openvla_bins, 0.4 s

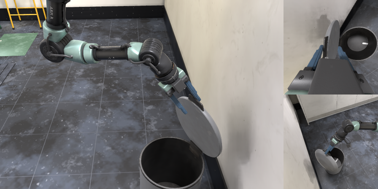R 162 32 844, 56 62 55, -73 68 -2, 50. Camera 1138, 0 -79 -61

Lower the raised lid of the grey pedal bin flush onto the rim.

76 168 121 138 138 115 159
